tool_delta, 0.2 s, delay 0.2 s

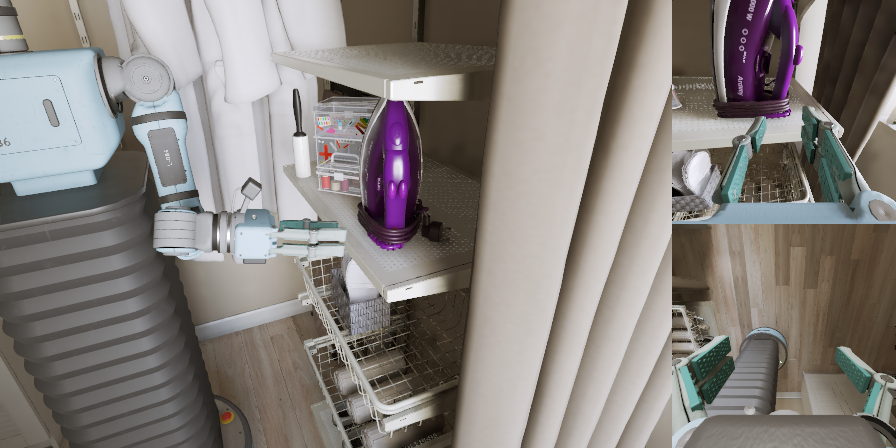R -582 322 176, 0 100 0, -93 0 -36, 120. L -24 305 554, 97 17 19, 20 -6 -98, 45. Camera 348, -2 46 89, 100 5 0

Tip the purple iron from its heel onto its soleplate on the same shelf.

R500500500500500500500 L515479513483516523500
